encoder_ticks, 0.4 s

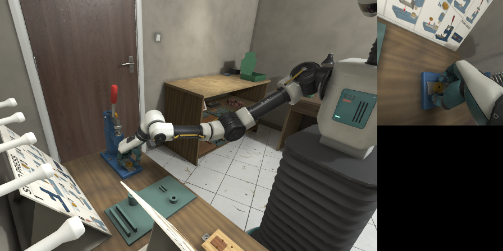R joints 44 26 55 5 -62 10, 610 -528 48, -6 -14 -99, 91 -41 0, 21, tips 14 22 124, 15 73 125, 6 43 74, -10 41 65, -22 40 59. Torso joints 292. Base. Camera 845 147 559, -56 -71 -42, -80 60 7
2551,2341,2674,2106,1341,2157,21,14,22,124,15,73,125,6,43,74,-10,41,65,-22,40,59,292,0,0,2048

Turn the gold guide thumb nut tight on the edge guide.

2532,2332,2713,2102,1321,2173,22,14,22,124,15,73,125,6,43,74,-10,40,66,-21,39,60,292,0,0,2048
